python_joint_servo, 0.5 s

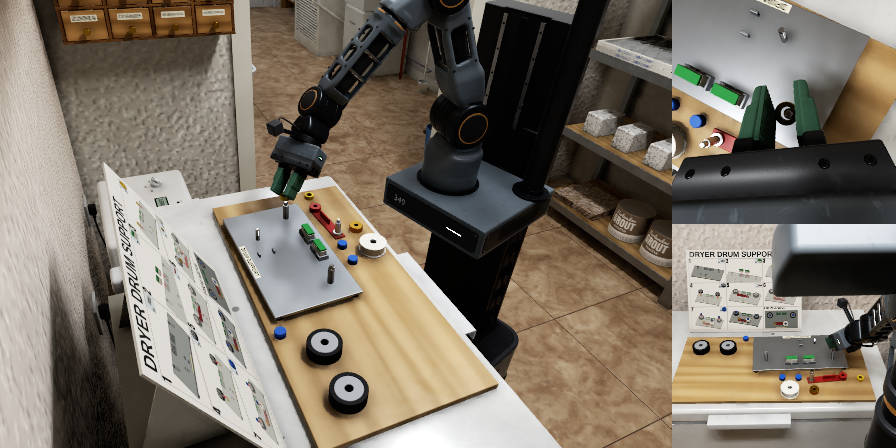R joints 22 14 126 86 27 64, 514 -89 98, 67 23 -71, 31 -95 -1, 20. Torso joints 458. Camera 1056 629 657, -57 -58 -58, -74 67 6
arm.servo_j([0.381, 0.243, 2.208, 1.494, 0.479, 1.122])
arm.gripper.move(0.020)
torso.move(0.458)

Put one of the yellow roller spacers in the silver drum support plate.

arm.servo_j([0.383, 0.288, 2.223, 1.606, 0.479, 0.993])
arm.gripper.move(0.011)
